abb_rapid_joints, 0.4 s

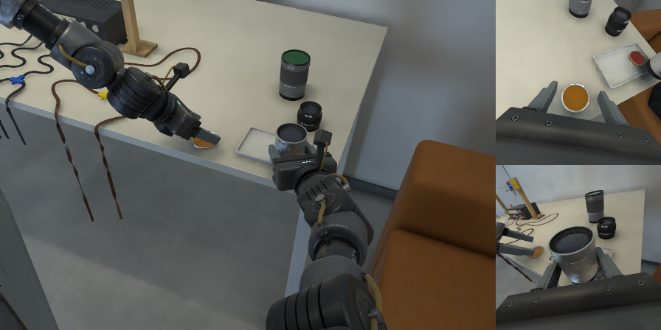R joints 50 -15 -66 32 -17 12 -147, 626 254 64, 36 88 -30, 92 -38 0, 61. L joints 62 69 -106 109 -3 -39 -82, 526 430 40, 69 0 -72, 0 -100 0, 76. Torso joints 766. Camera 163 -241 686, 42 57 -71, 83 -56 3
T_ROB_R: MoveAbsJ [49.9,-15.5,-66.3,31.7,-16.9,12.0,-146.8], vmax, fine, tool0;
T_ROB_R: g_MoveTo 60.6;
T_ROB_L: MoveAbsJ [61.6,68.8,-106.5,109.2,-3.0,-39.2,-82.3], vmax, fine, tool0;
T_ROB_L: g_MoveTo 76.1;
Set_torso [765.6];

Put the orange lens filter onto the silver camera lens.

T_ROB_R: MoveAbsJ [49.8,-15.3,-66.2,32.2,-16.9,11.8,-146.8], vmax, fine, tool0;
T_ROB_R: g_MoveTo 54.6;
T_ROB_L: MoveAbsJ [59.0,67.0,-107.0,106.2,0.7,-38.2,-84.0], vmax, fine, tool0;
T_ROB_L: g_MoveTo 73.1;
